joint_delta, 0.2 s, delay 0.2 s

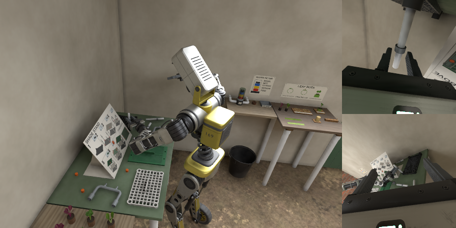R joints 85 62 -102 39 7 83 -73, 559 -435 317, 51 85 -11, 73 -50 -48, 110. L joints 48 12 -88 67 123 55 119, 612 0 113, 98 -20 6, 20 98 0, 34. Torso joints 463. Base. Camera -401 961 1073, 47 -69 -55, -81 -59 6

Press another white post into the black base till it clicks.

R516511492525485482535460 L488520502541500516482500 B500500500
